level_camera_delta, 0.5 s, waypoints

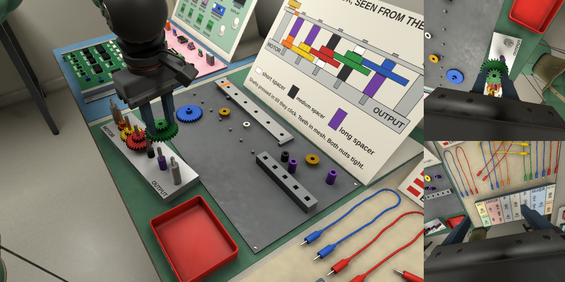R 228 203 84, 0 100 0, 51 0 -86, 110. L -113 367 431, 0 100 0, -77 0 -64, 30. Camera 485, -3 70 72, 100 4 0

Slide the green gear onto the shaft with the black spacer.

R499500500 L464506510500500500470
